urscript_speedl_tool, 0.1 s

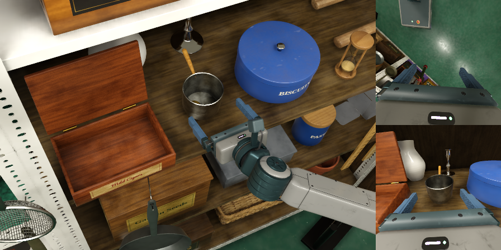R 104 835 552, -43 25 87, 90 0 44, 110. L -95 624 -410, 0 100 0, -35 0 -94, 110. Camera 905, 4 85 53, 100 -5 0

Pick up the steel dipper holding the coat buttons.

speedl(in_tool([-0.008, 0.000, 0.146, 0.00, 0.00, 0.00]), a=5) # right
rq_move(0) # right
speedl(in_tool([-0.004, -0.002, 0.001, 0.00, 0.00, 0.00]), a=5) # left
rq_move(0) # left
